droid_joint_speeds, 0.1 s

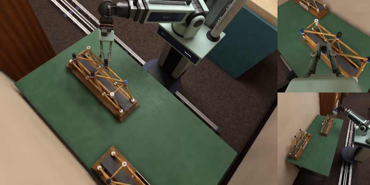R joints 30 100 15 15 -130 84 -73, 597 -113 245, 56 55 -61, 70 -71 0, 16. Torso joints 627. Base. Camera 904 271 1012, -35 -18 -92, -68 72 12

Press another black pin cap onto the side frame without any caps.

[-0.02, 0.00, 0.003, 0.003, -0.01, -0.02, 0.01, 1.00, 0.000, 0.000, 0.000, 0.00]
